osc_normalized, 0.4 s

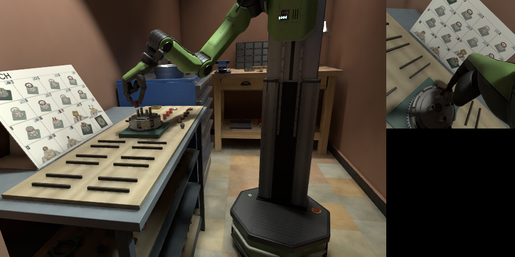R 554 -446 956, -1 0 -100, 51 -86 0, 3, tips 15 35 124, 15 61 125, 7 45 62, -10 43 55. Base. Camera 1214 144 1121, -83 -46 -31, -47 88 -5

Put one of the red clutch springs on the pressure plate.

[0.008, 0.007, -0.094, -0.001, -0.001, 0.049, 1.00, 0.000, 0.000, 0.000, 0.000, 0.000, 0.000, 0.000, 0.000, 0.000, 0.000, 0.000, 0.000, 0.000, 0.000, 0.000]
